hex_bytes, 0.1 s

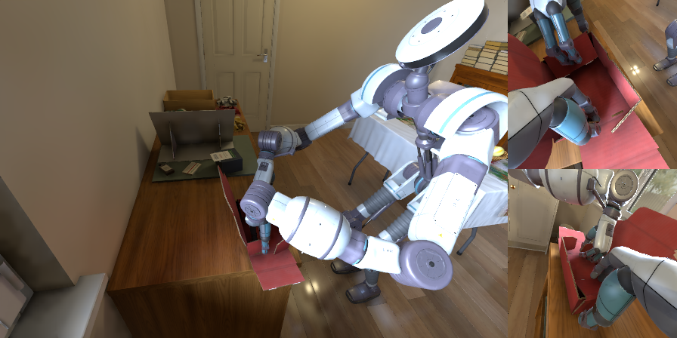R 69 662 746, 4 98 -18, -38 -15 -91, 80, tips 21 8 153, 30 107 155, 6 111 155. L 56 702 546, 17 92 -36, 26 -39 -88, 0, tips 25 -46 152, 32 -65 154, 6 -65 151. Base. Camera 726, 2 56 83, 100 -4 0

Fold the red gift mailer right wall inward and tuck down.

7C982081B7FF81D7125F7800800800800800800800800800800800800800800800FFF800800800800800800800800800800800800
